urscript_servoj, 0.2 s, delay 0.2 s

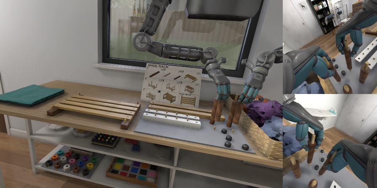R joints 4 27 -91 115 -31 -69 85, 147 71 194, -6 22 -97, 96 29 1, 19, tips 16 29 124, 21 63 125, 4 63 126, -12 57 122. L joints 3 69 -89 130 -42 -46 103, 146 161 195, -6 -21 -98, -95 30 -1, 19, tips 15 -29 124, 21 -63 126, 3 -63 125, -12 -57 122. Torso joints 709. Base. Camera 988 -177 426, -94 -18 -31, -21 97 8
servoj([0.0771, 0.4664, -1.5822, 2.0126, -0.5367, -1.1966, 1.4891]) # right
rq_move(206) # right
set_thumb([0.016, 0.029, 0.124]) # right
set_index([0.021, 0.063, 0.125]) # right
set_middle([0.004, 0.063, 0.126]) # right
set_ring([-0.012, 0.057, 0.122]) # right
servoj([0.0486, 1.2048, -1.5537, 2.2707, -0.7274, -0.7946, 1.7924]) # left
rq_move(205) # left
set_thumb([0.015, -0.029, 0.124]) # left
set_index([0.021, -0.063, 0.126]) # left
set_middle([0.003, -0.063, 0.125]) # left
set_ring([-0.012, -0.057, 0.122]) # left
set_torso([0.709])
set_base([0.000, 0.000, 0.0000])

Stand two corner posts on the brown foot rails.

servoj([0.0773, 0.4702, -1.5824, 2.0153, -0.5367, -1.1962, 1.4892]) # right
rq_move(244) # right
set_thumb([0.016, 0.043, 0.121]) # right
set_index([0.020, 0.055, 0.123]) # right
set_middle([0.004, 0.056, 0.123]) # right
set_ring([-0.012, 0.058, 0.122]) # right
servoj([0.0487, 1.2005, -1.5539, 2.2696, -0.7264, -0.7958, 1.7909]) # left
rq_move(245) # left
set_thumb([0.015, -0.041, 0.121]) # left
set_index([0.021, -0.054, 0.123]) # left
set_middle([0.004, -0.058, 0.124]) # left
set_ring([-0.012, -0.058, 0.122]) # left
set_base([0.000, -0.022, 0.0000])
